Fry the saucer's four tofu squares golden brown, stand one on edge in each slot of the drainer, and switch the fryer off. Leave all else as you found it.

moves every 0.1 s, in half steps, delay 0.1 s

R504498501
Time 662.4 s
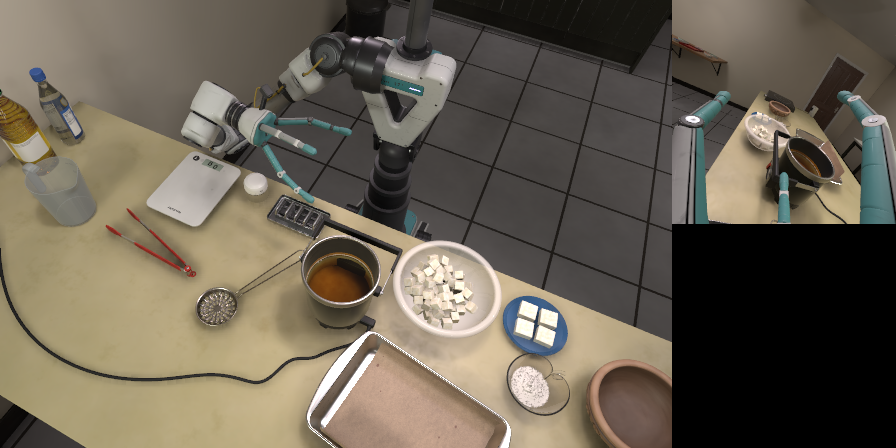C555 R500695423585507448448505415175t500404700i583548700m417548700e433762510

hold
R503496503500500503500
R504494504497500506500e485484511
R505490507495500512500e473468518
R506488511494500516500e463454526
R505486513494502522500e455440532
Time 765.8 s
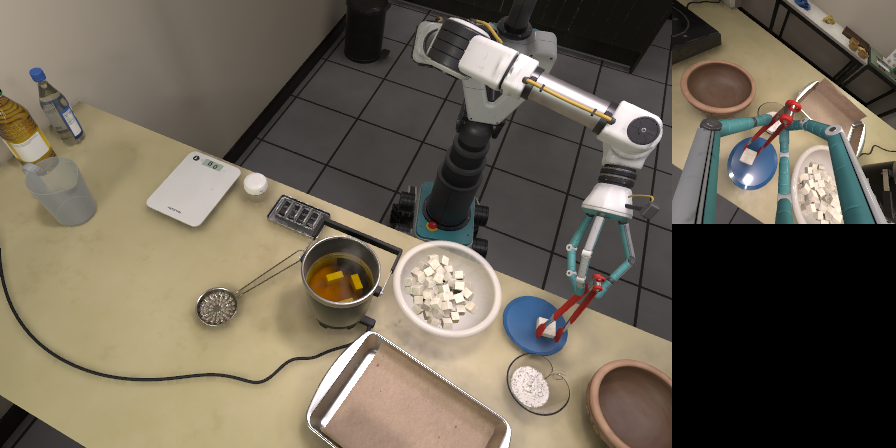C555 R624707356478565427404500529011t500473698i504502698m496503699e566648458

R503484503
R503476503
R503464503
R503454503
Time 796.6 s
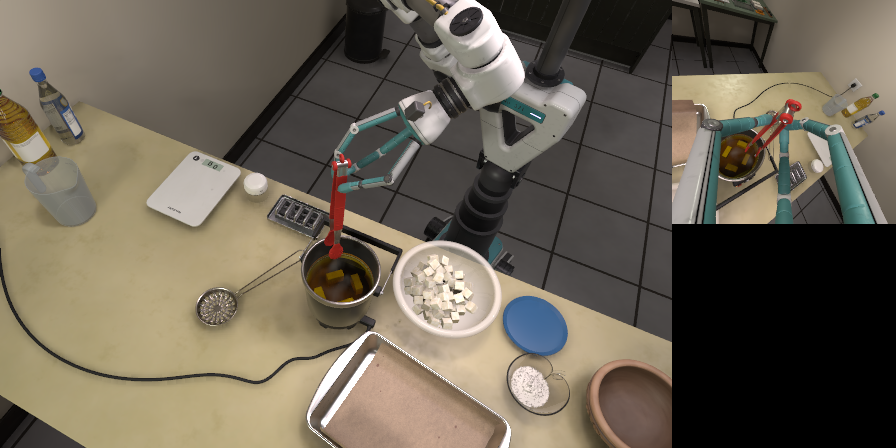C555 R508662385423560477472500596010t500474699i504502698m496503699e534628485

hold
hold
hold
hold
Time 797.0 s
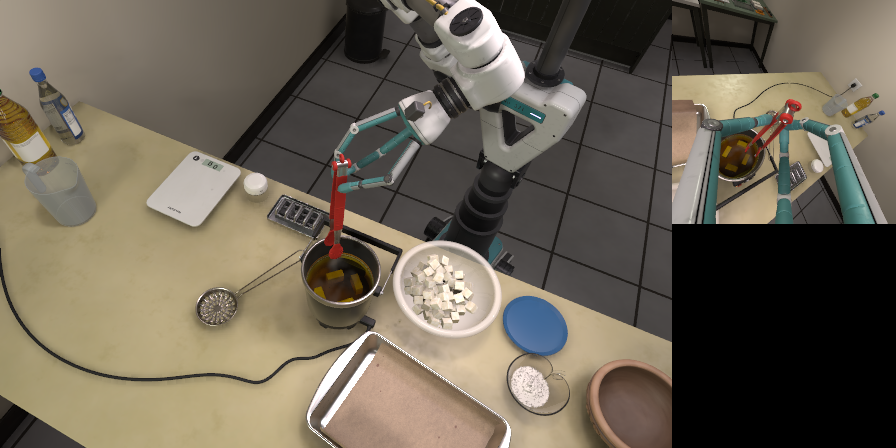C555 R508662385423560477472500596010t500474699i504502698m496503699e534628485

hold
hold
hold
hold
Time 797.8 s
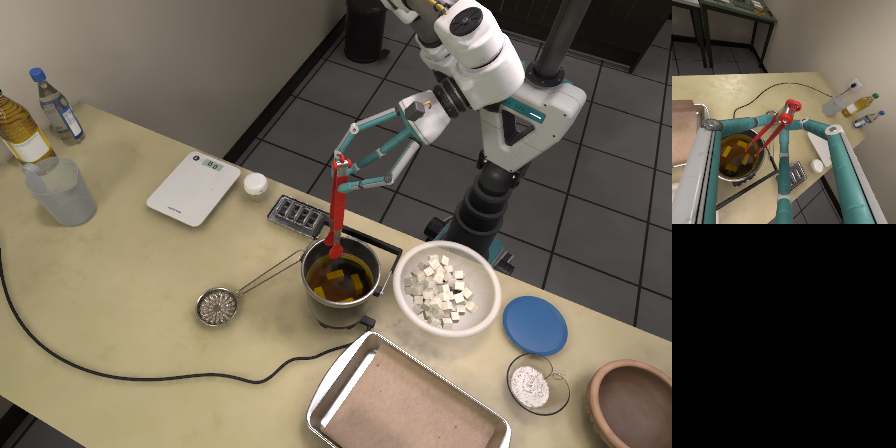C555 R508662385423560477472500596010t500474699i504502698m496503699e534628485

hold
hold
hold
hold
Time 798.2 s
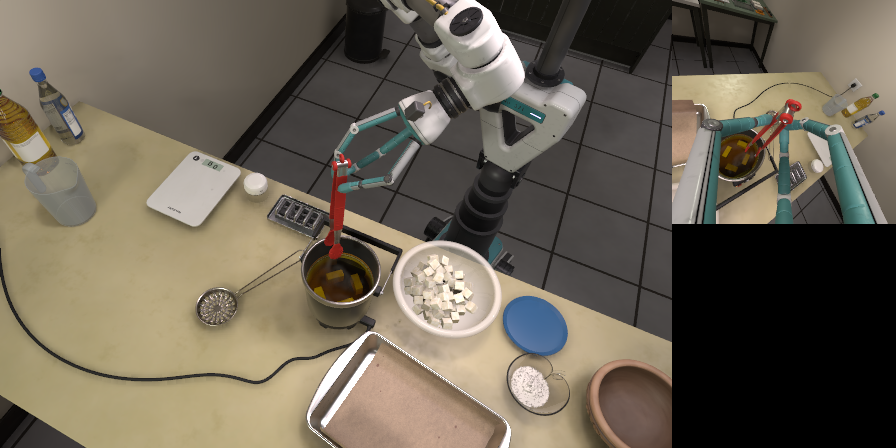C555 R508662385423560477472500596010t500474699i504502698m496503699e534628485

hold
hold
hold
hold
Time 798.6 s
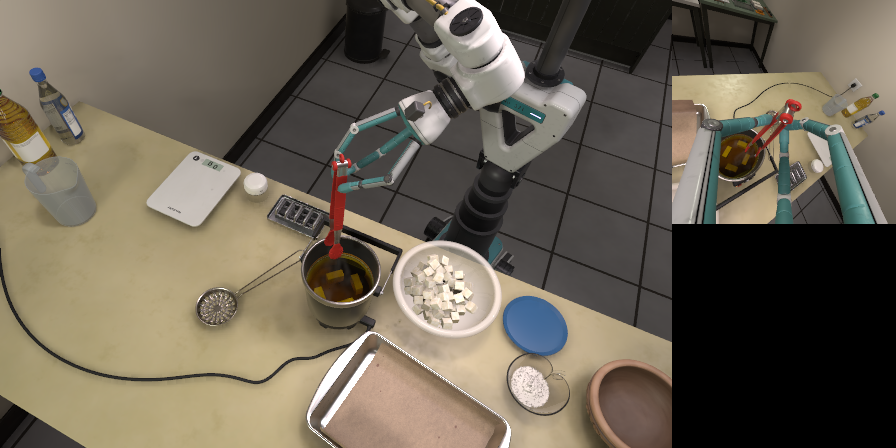C555 R508662385423560477472500596010t500474699i504502698m496503699e534628485

hold
hold
hold
hold
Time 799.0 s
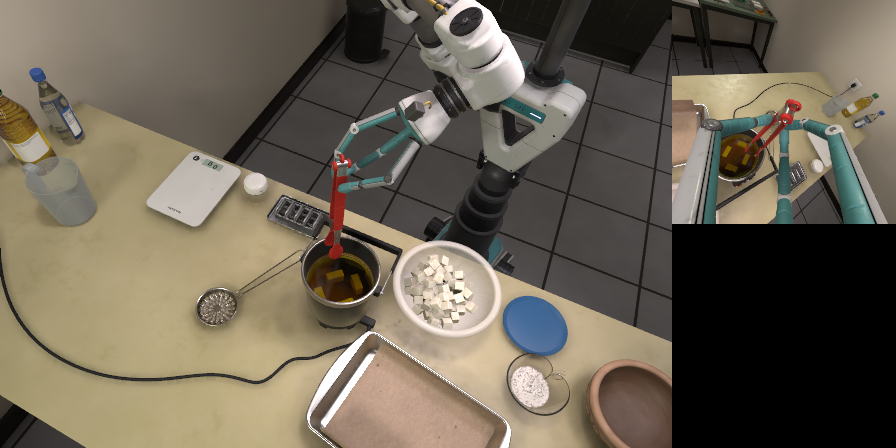C555 R508662385423560477472500596010t500474699i504502698m496503699e534628485

hold
hold
hold
hold
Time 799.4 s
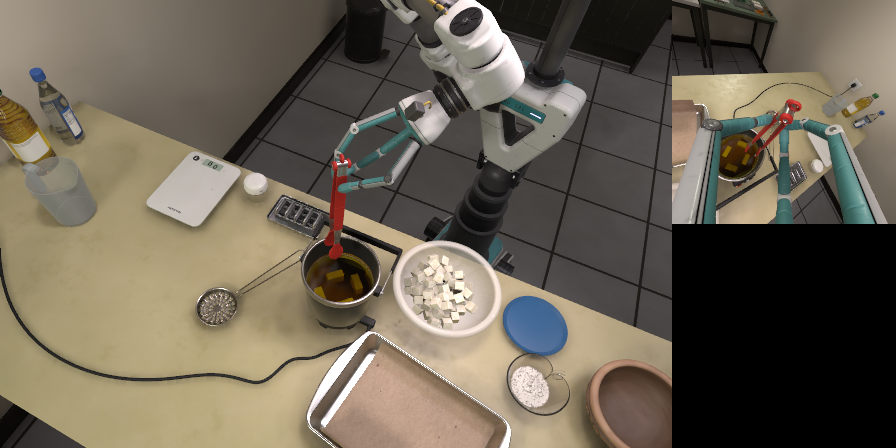C555 R508662385423560477472500596010t500474699i504502698m496503699e534628485

hold
hold
hold
hold
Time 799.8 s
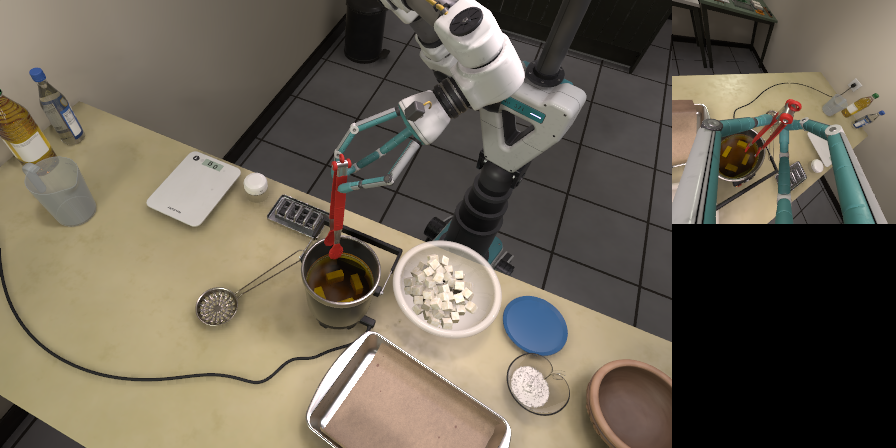C555 R508662385423560477472500596010t500474699i504502698m496503699e534628485

hold
hold
hold
hold
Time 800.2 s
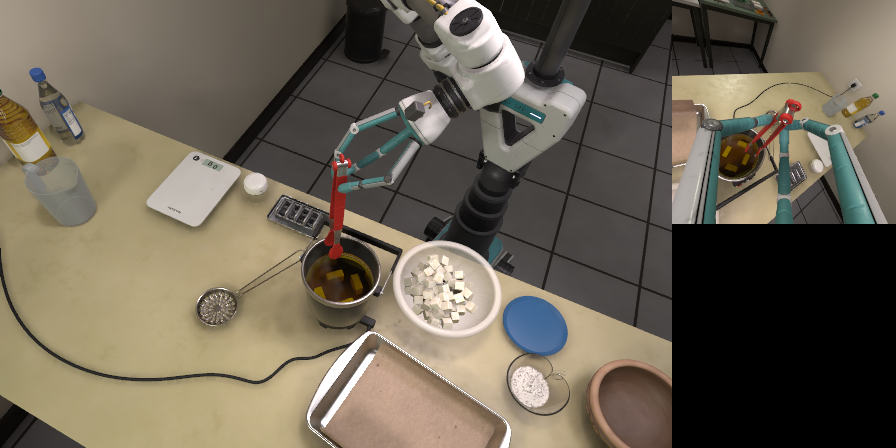C555 R508662385423560477472500596010t500474699i504502698m496503699e534628485

hold
hold
hold
hold
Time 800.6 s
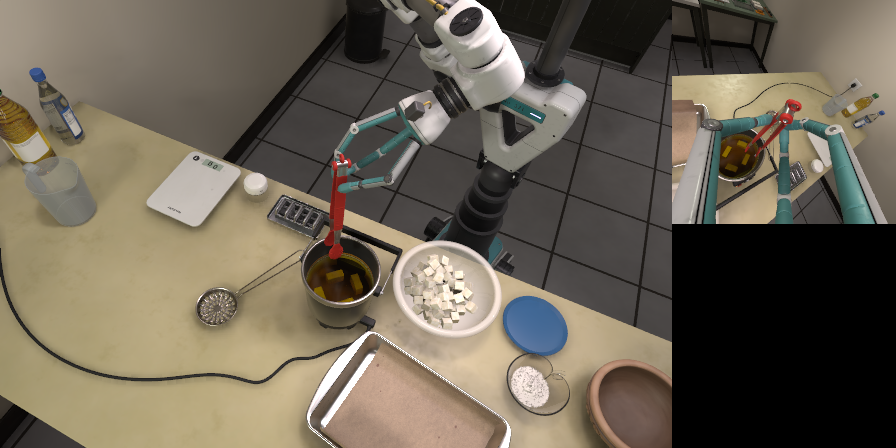C555 R508662385423560477472500596010t500474699i504502698m496503699e534628485

hold
hold
hold
hold
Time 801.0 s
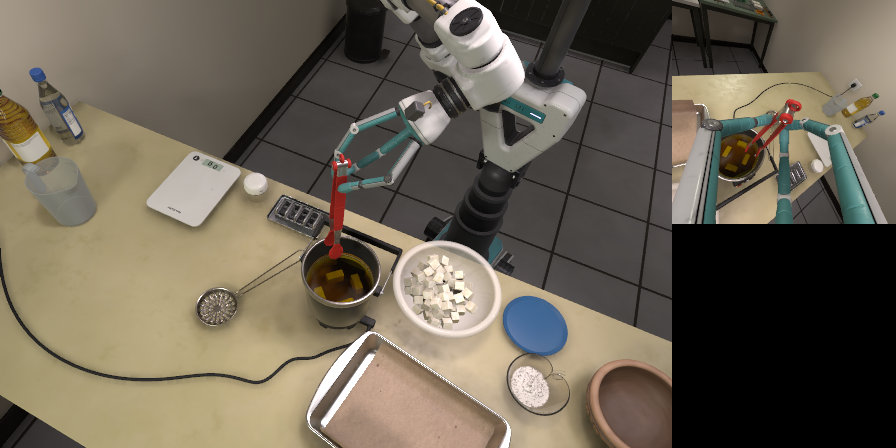C555 R508662385423560477472500596010t500474699i504502698m496503699e534628485

hold
hold
hold
hold
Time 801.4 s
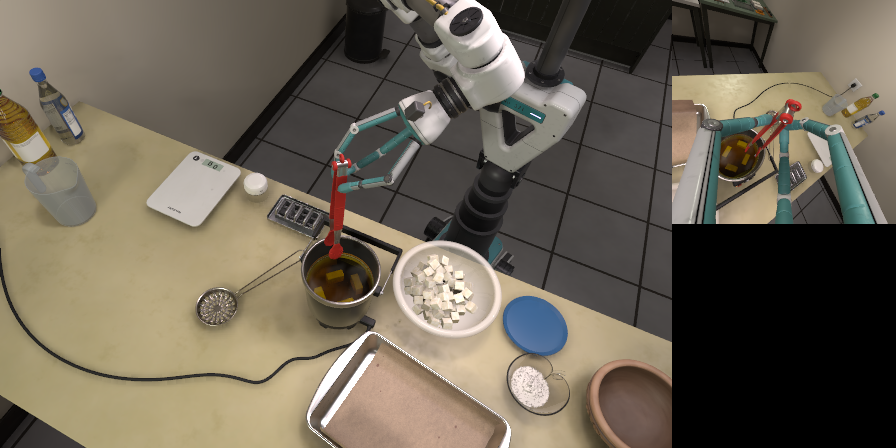C555 R508662385423560477472500596010t500474699i504502698m496503699e534628485

hold
hold
hold
hold
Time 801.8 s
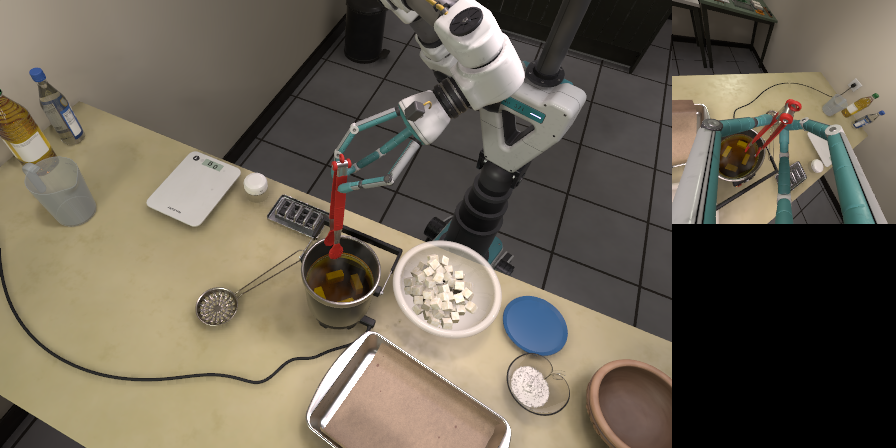C555 R508662385423560477472500596010t500474699i504502698m496503699e534628485

hold
hold
hold
hold
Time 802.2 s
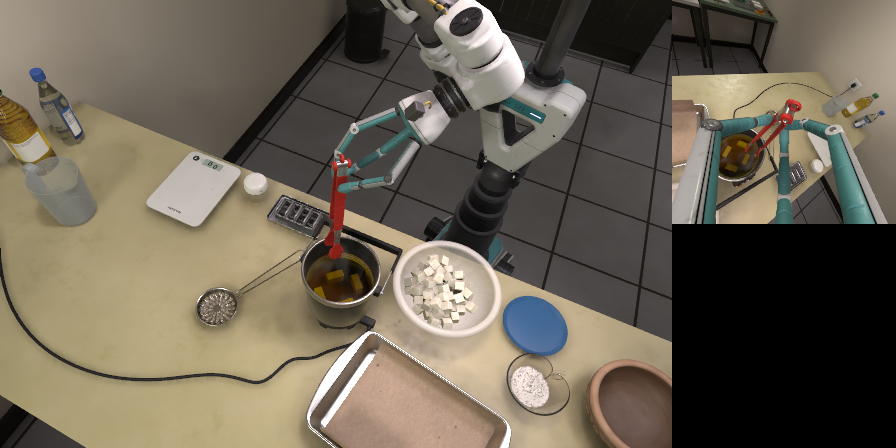C555 R508662385423560477472500596010t500474699i504502698m496503699e534628485

hold
hold
hold
hold
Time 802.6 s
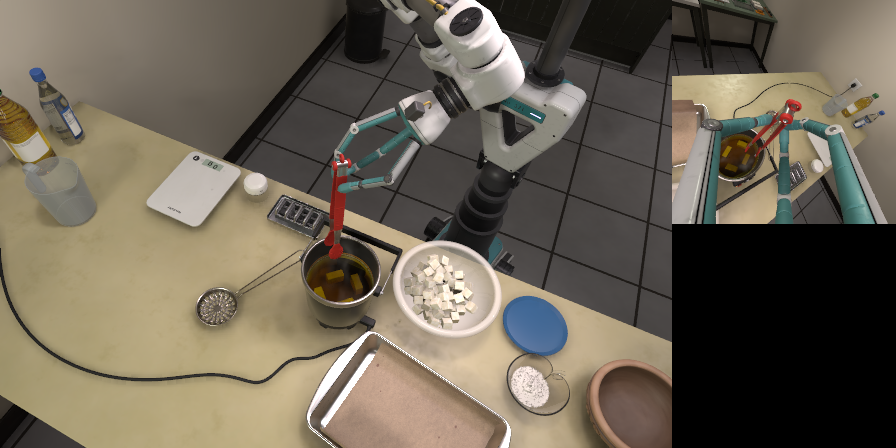C555 R508662385423560477472500596010t500474699i504502698m496503699e534628485

hold
hold
hold
hold
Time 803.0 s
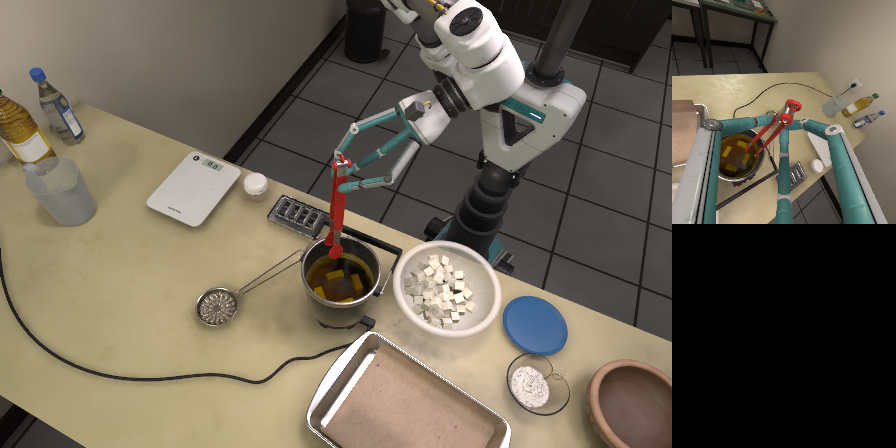C555 R508662385423560477472500596010t500474699i504502698m496503699e534628485

hold
hold
hold
hold
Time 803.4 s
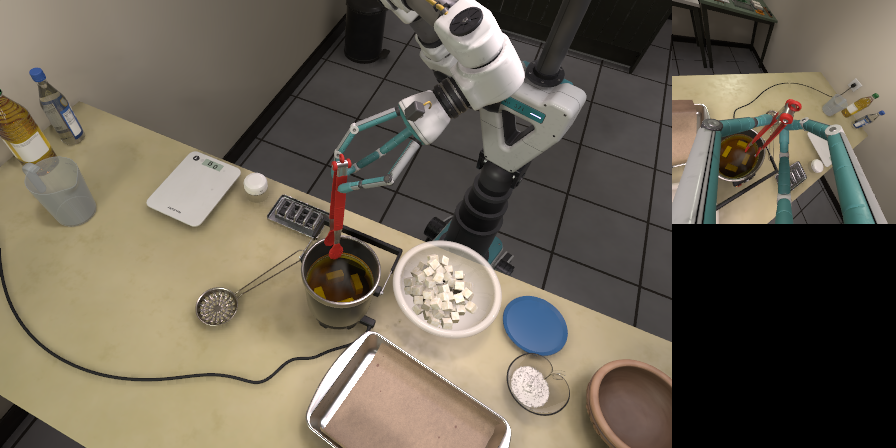C555 R508662385423560477472500596010t500474699i504502698m496503699e534628485

hold
hold
hold
hold
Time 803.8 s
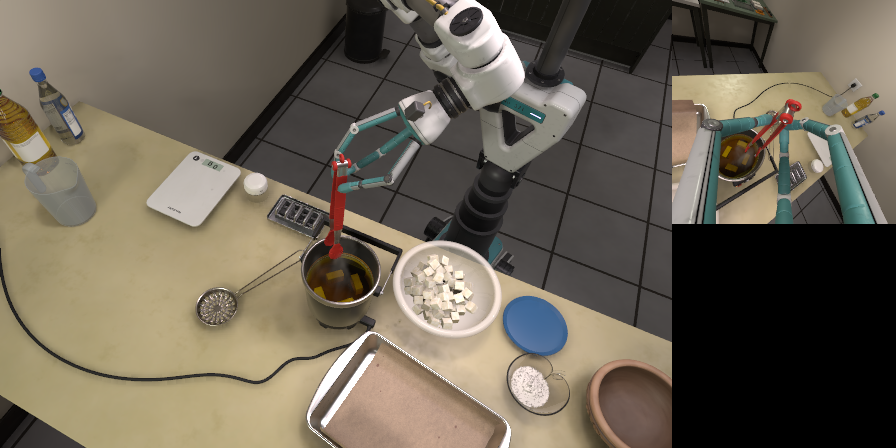C555 R508662385423560477472500596010t500474699i504502698m496503699e534628485

hold
hold
hold
hold
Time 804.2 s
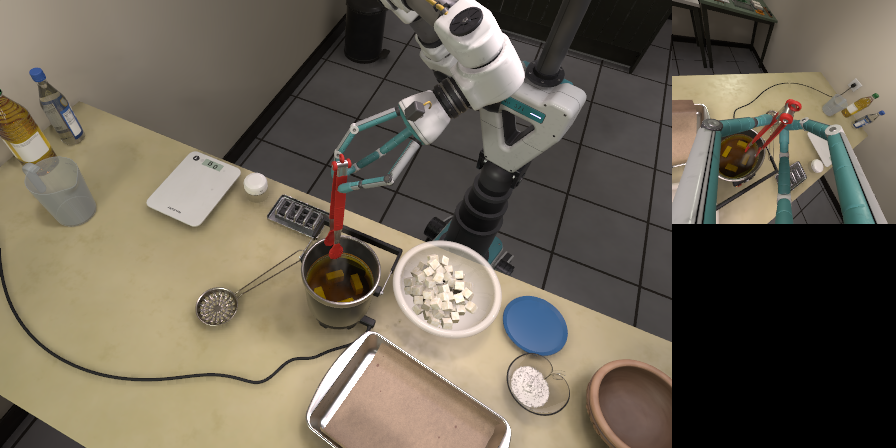C555 R508662385423560477472500596010t500474699i504502698m496503699e534628485

hold
hold
hold
hold
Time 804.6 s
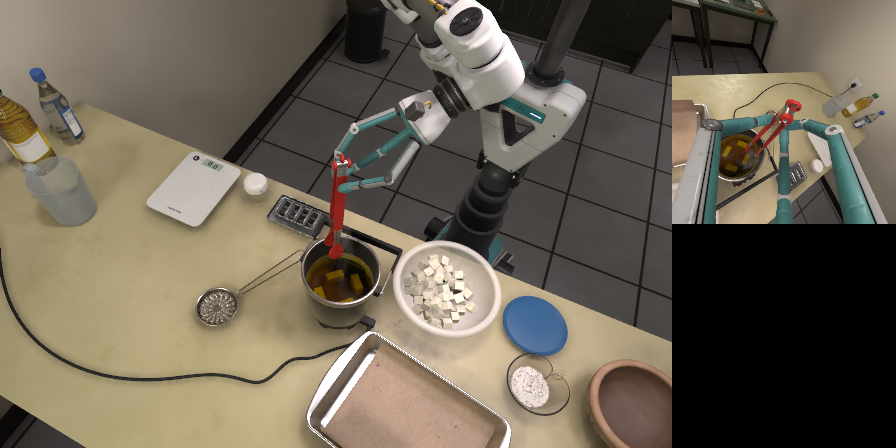C555 R508662385423560477472500596010t500474699i504502698m496503699e534628485

hold
hold
hold
hold
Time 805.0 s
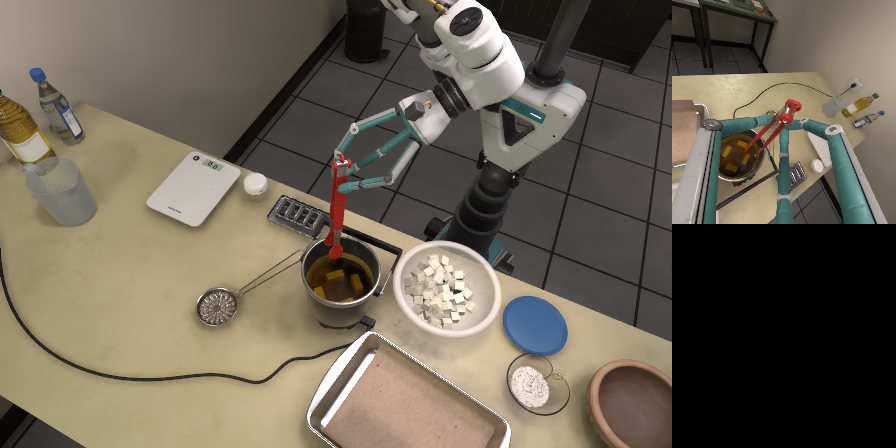C555 R508662385423560477472500596010t500474699i504502698m496503699e534628485

hold
hold
hold
hold
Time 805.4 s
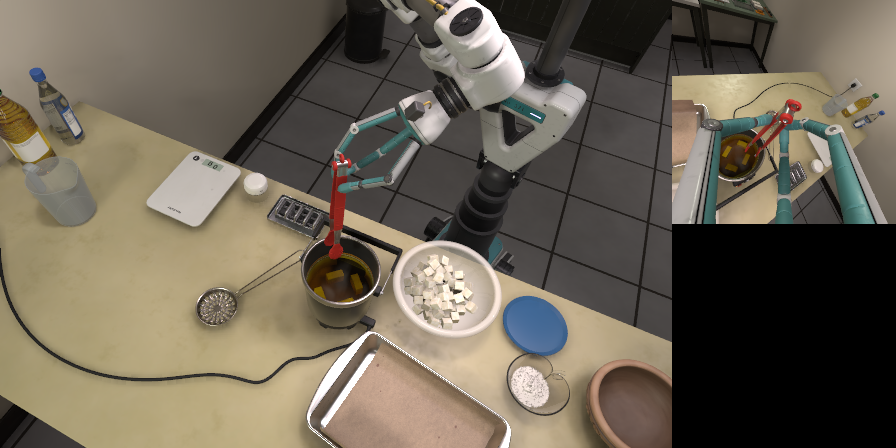C555 R508662385423560477472500596010t500474699i504502698m496503699e534628485

hold
hold
hold
hold
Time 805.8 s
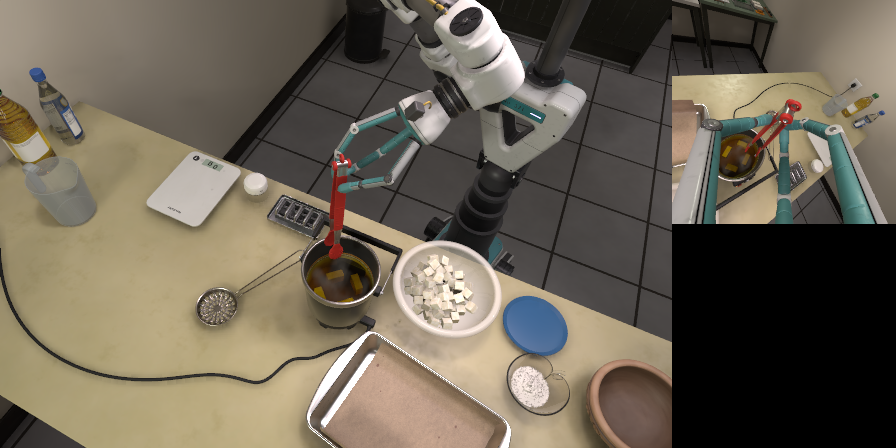C555 R508662385423560477472500596010t500474699i504502698m496503699e534628485

hold
hold
hold
hold
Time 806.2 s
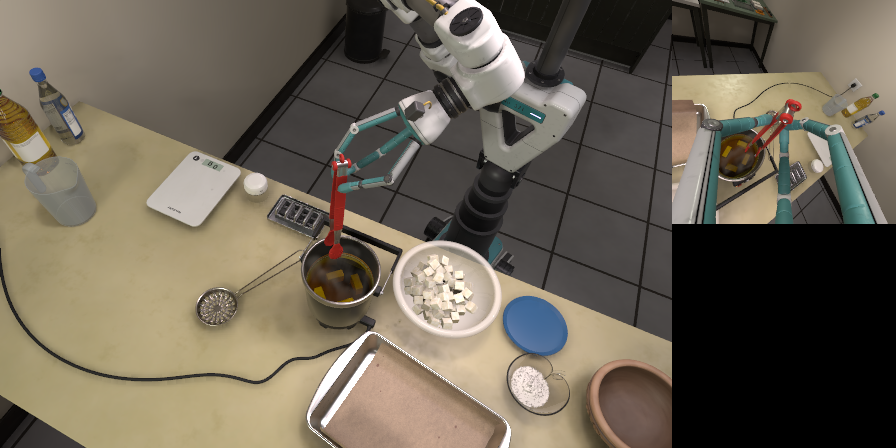C555 R508662385423560477472500596010t500474699i504502698m496503699e534628485

hold
hold
hold
hold
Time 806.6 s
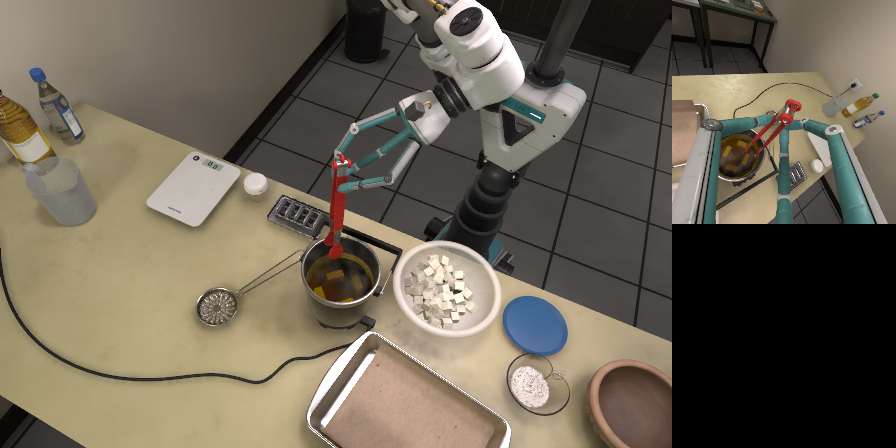C555 R508662385423560477472500596010t500474699i504502698m496503699e534628485

hold
hold
hold
hold
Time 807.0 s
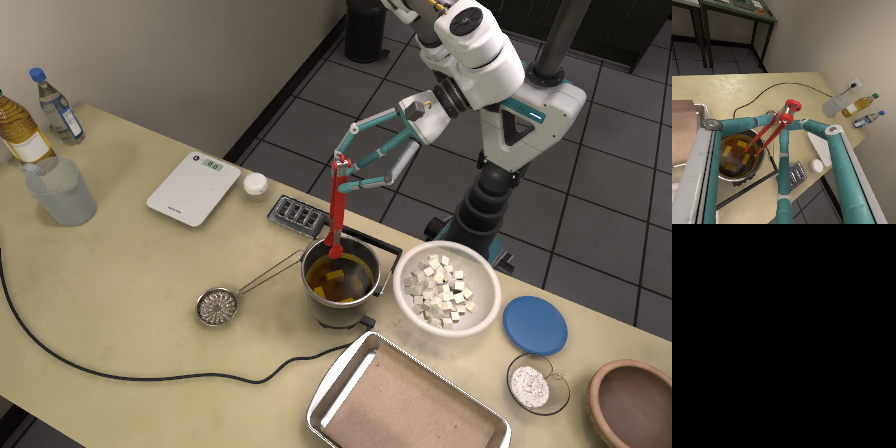C555 R508662385423560477472500596010t500474699i504502698m496503699e534628485

hold
hold
hold
hold
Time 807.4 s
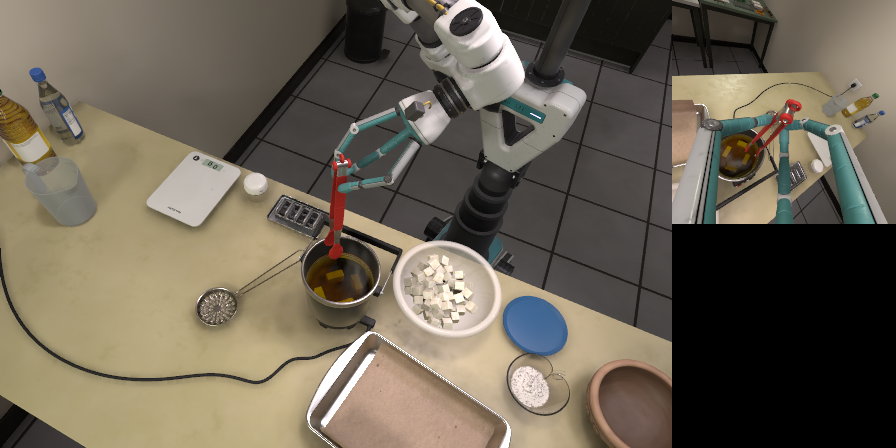C555 R508662385423560477472500596010t500474699i504502698m496503699e534628485

hold
hold
hold
hold
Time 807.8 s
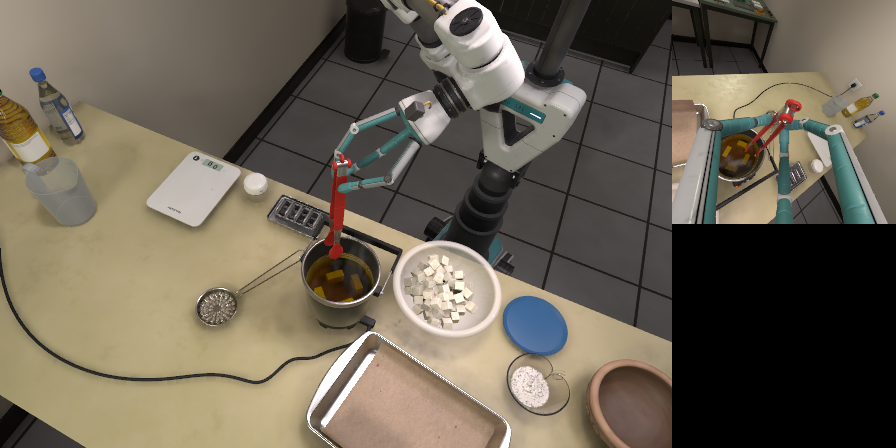C555 R508662385423560477472500596010t500474699i504502698m496503699e534628485

hold
hold
hold
hold
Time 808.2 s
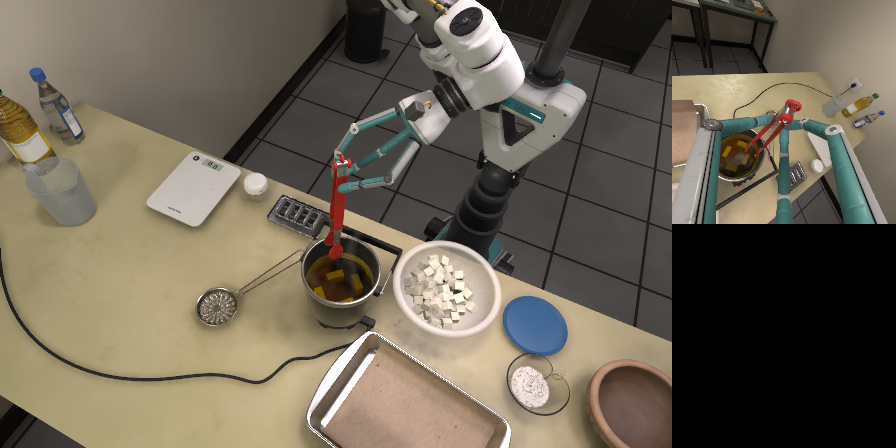C555 R508662385423560477472500596010t500474699i504502698m496503699e534628485

hold
hold
hold
hold
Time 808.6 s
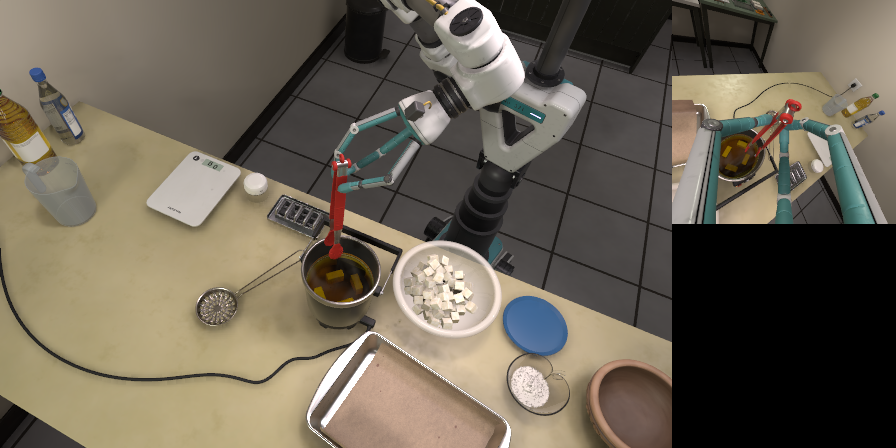C555 R508662385423560477472500596010t500474699i504502698m496503699e534628485

hold
hold
hold
hold
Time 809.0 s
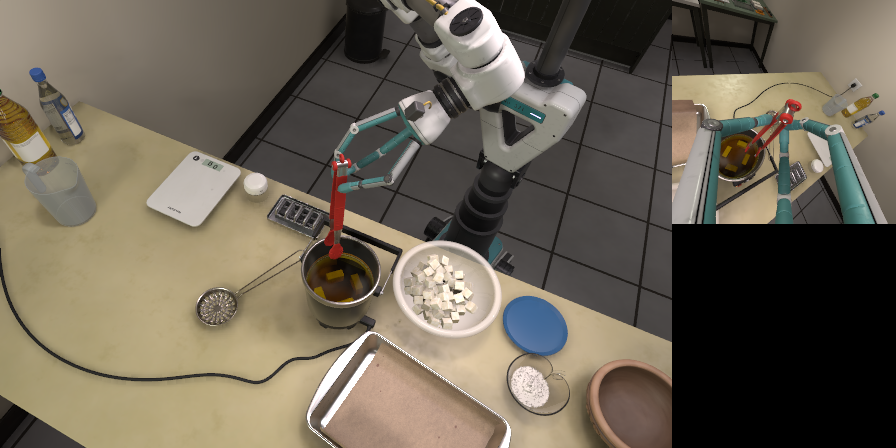C555 R508662385423560477472500596010t500474699i504502698m496503699e534628485

hold
hold
hold
hold
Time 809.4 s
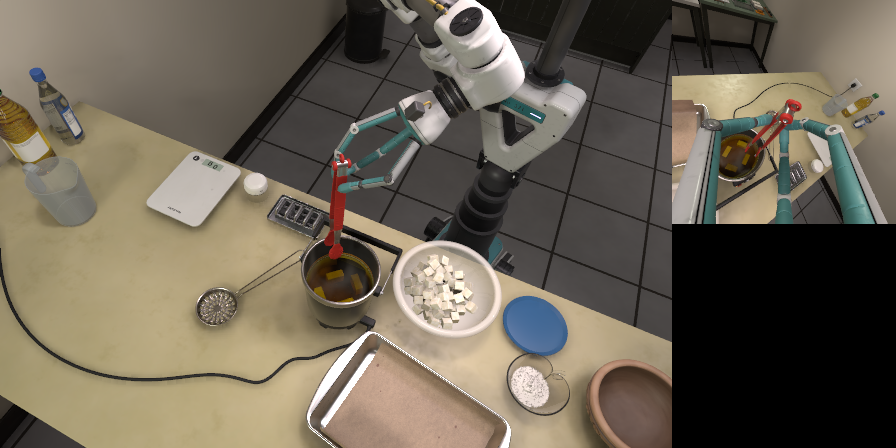C555 R508662385423560477472500596010t500474699i504502698m496503699e534628485

hold
hold
hold
hold
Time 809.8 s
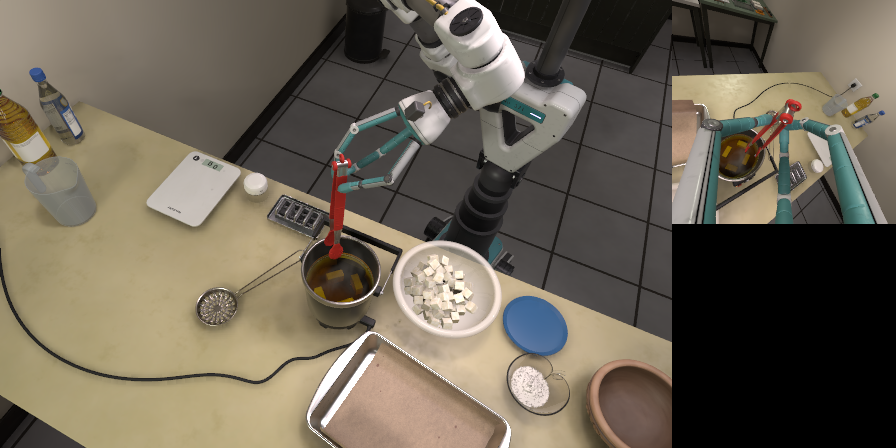C555 R508662385423560477472500596010t500474699i504502698m496503699e534628485

hold
hold
hold
hold
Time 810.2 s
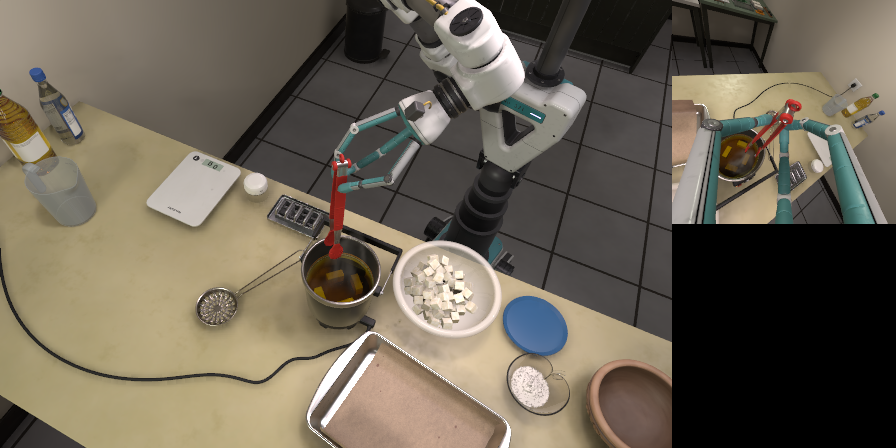C555 R508662385423560477472500596010t500474699i504502698m496503699e534628485

hold
hold
hold
hold
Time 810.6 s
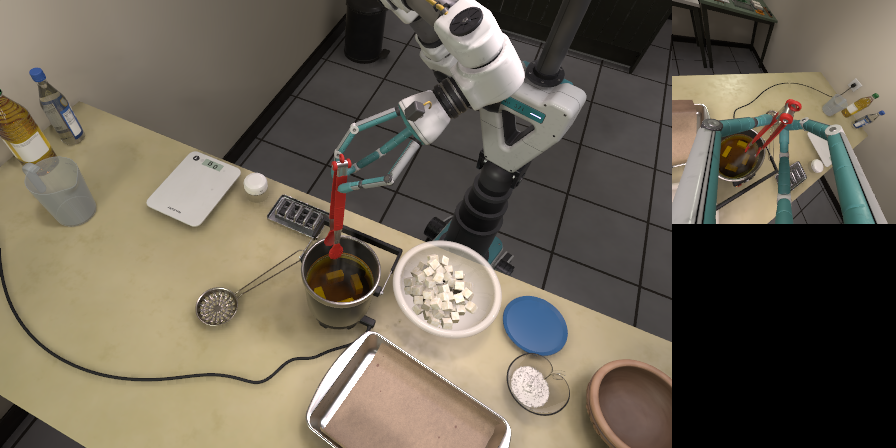C555 R508662385423560477472500596010t500474699i504502698m496503699e534628485

hold
hold
hold
hold
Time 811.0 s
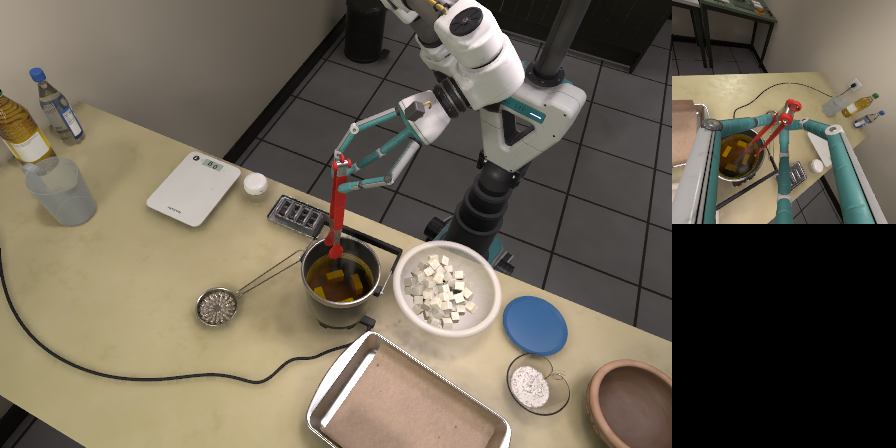C555 R508662385423560477472500596010t500474699i504502698m496503699e534628485

hold
hold
hold
hold
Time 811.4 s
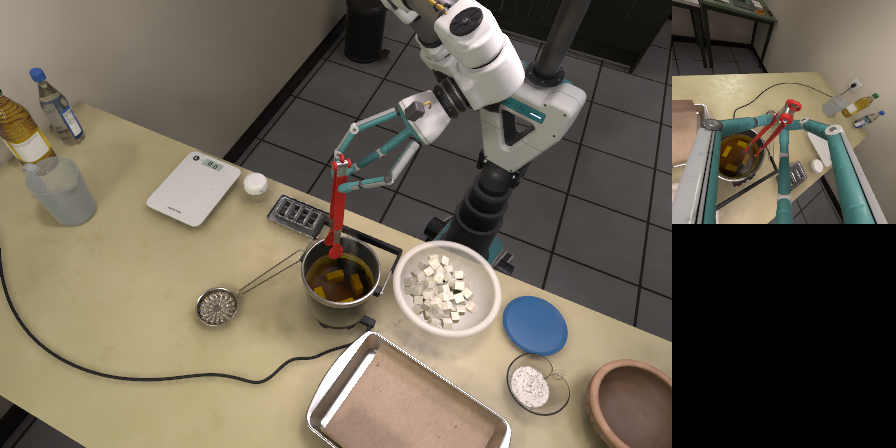C555 R508662385423560477472500596010t500474699i504502698m496503699e534628485

hold
hold
hold
hold
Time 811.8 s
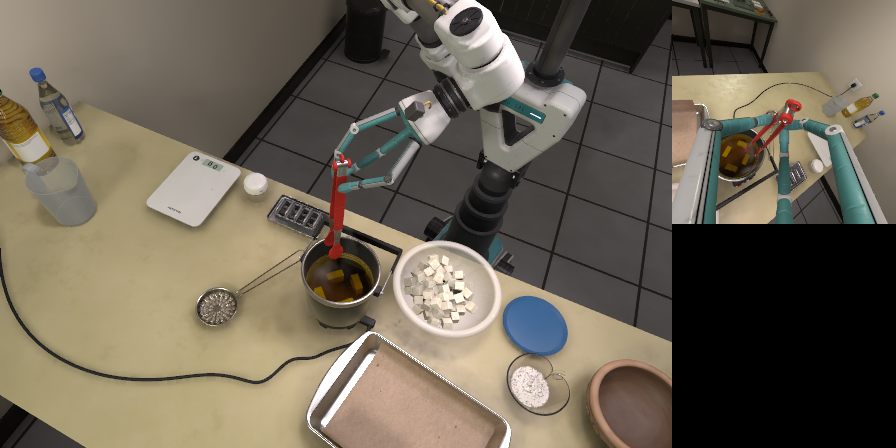C555 R508662385423560477472500596010t500474699i504502698m496503699e534628485

hold
hold
hold
hold
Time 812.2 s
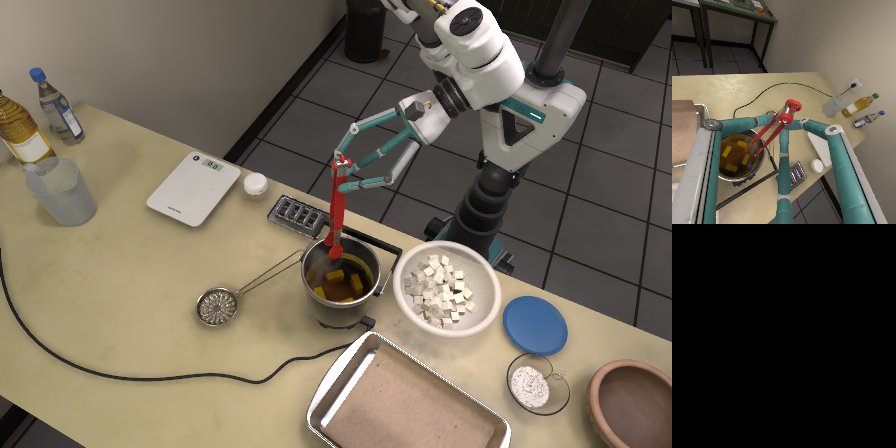C555 R508662385423560477472500596010t500474699i504502698m496503699e534628485

hold
hold
hold
hold
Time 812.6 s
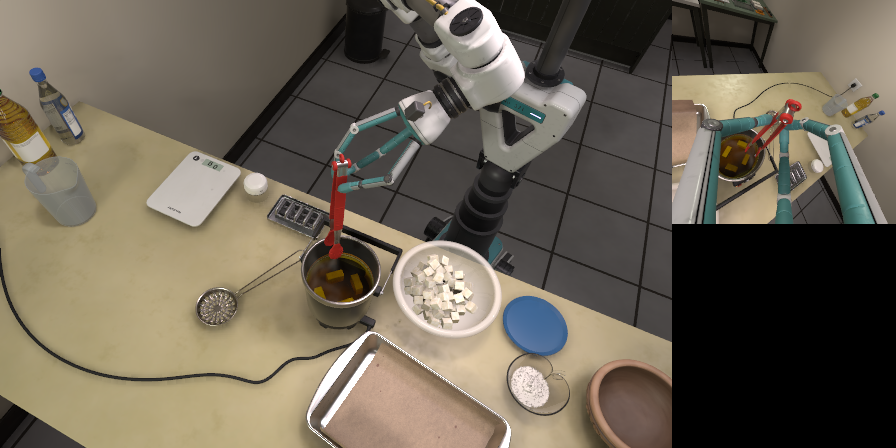C555 R508662385423560477472500596010t500474699i504502698m496503699e534628485

hold
hold
hold
hold
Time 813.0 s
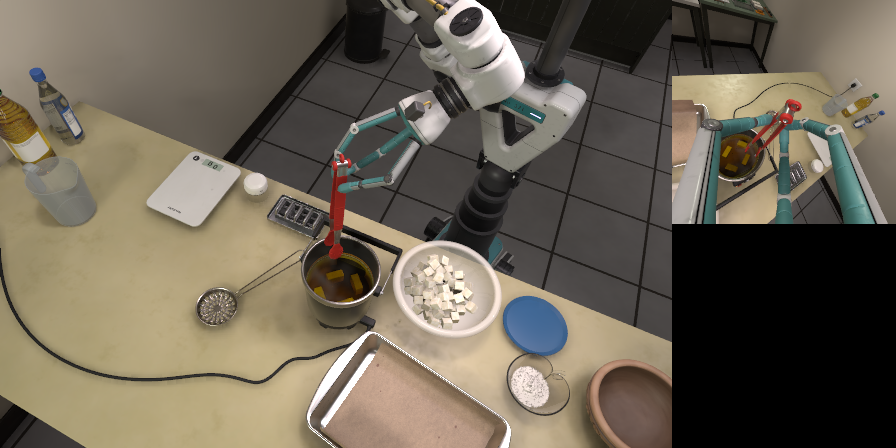C555 R508662385423560477472500596010t500474699i504502698m496503699e534628485

hold
hold
hold
hold
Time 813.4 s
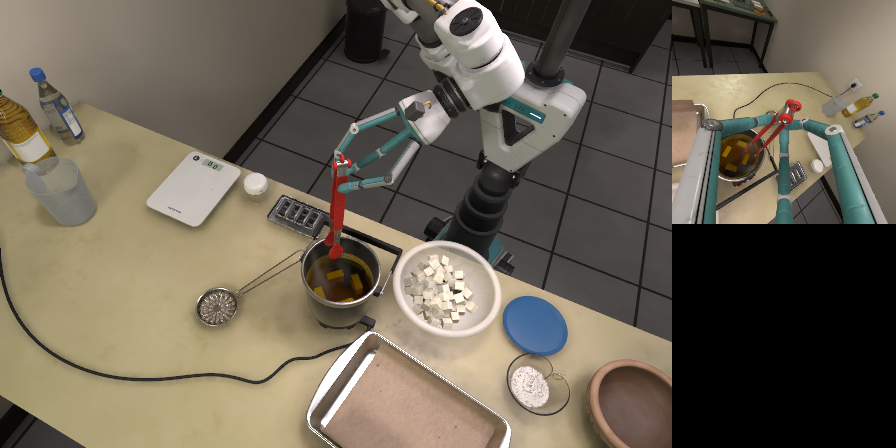C555 R508662385423560477472500596010t500474699i504502698m496503699e534628485

hold
hold
hold
hold
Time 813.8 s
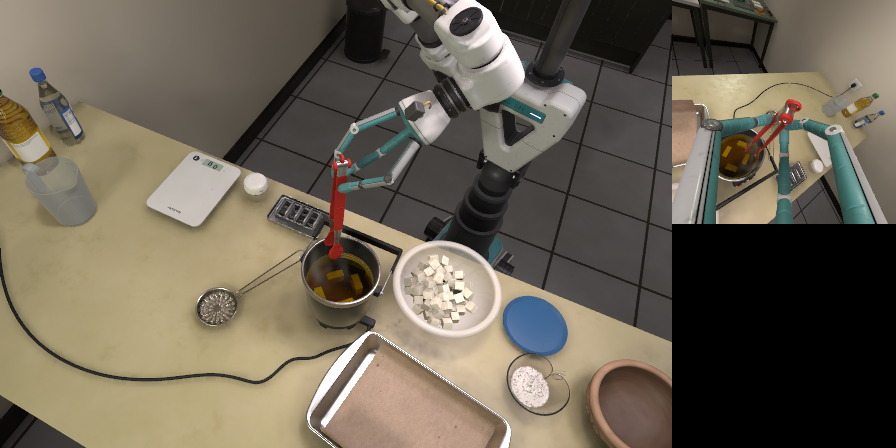C555 R508662385423560477472500596010t500474699i504502698m496503699e534628485

hold
hold
hold
hold
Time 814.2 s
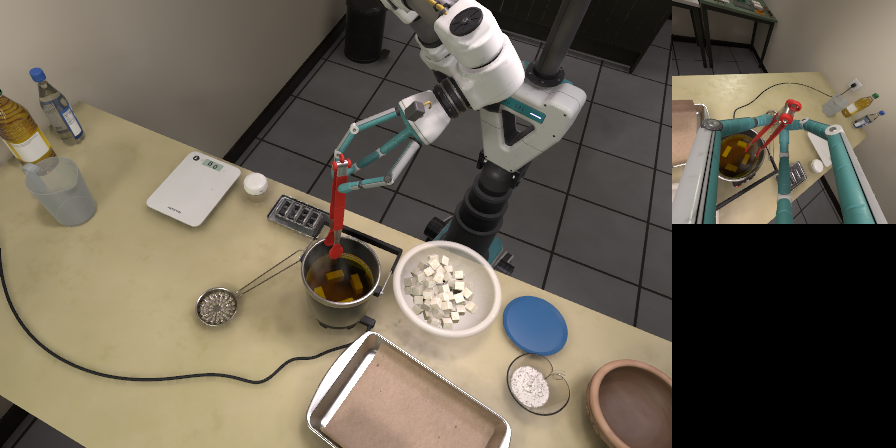C555 R508662385423560477472500596010t500474699i504502698m496503699e534628485

hold
hold
hold
hold
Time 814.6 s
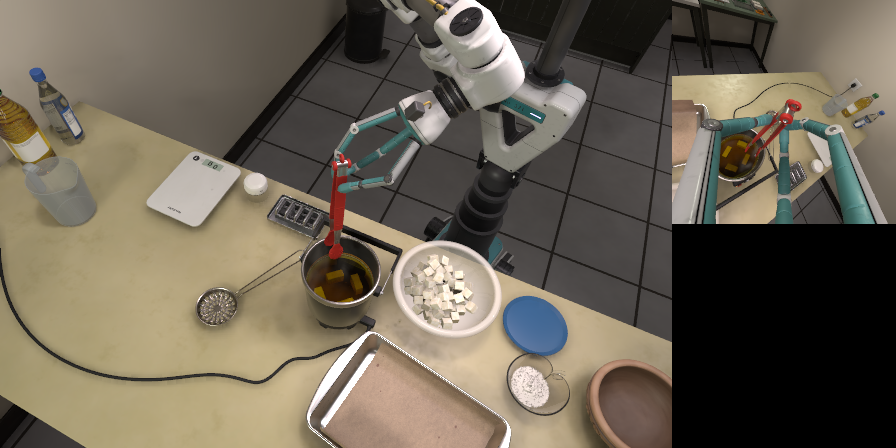C555 R508662385423560477472500596010t500474699i504502698m496503699e534628485

hold
hold
hold
hold
